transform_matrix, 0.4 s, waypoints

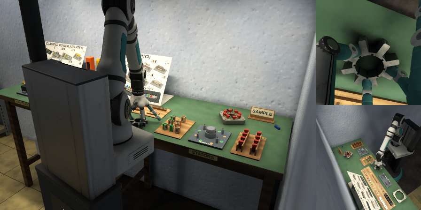R 420 207 19, 0 0 -100, 42 91 0, 49, tips 0 -29 144, 101 -33 140, 22 26 146, -22 26 146, -101 -33 140. Base. Camera -477 -632 644, 72 57 -40, 62 -78 0
matrix: -0.907 0.422 0.002 0.420 0.422 0.907 -0.002 0.207 -0.002 -0.001 -1.000 0.019; gripper: 0.049; thumb: 0.000 -0.029 0.144; index: 0.101 -0.033 0.140; middle: 0.022 0.026 0.146; ring: -0.022 0.026 0.146; little: -0.101 -0.033 0.140
base: 0.000 0.000 0.000

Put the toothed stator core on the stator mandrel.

matrix: -0.910 0.415 0.003 0.421 0.415 0.910 0.002 0.205 -0.002 0.003 -1.000 0.038; gripper: 0.034; thumb: 0.000 -0.015 0.137; index: 0.101 -0.033 0.139; middle: 0.010 0.014 0.139; ring: -0.010 0.014 0.139; little: -0.101 -0.033 0.139
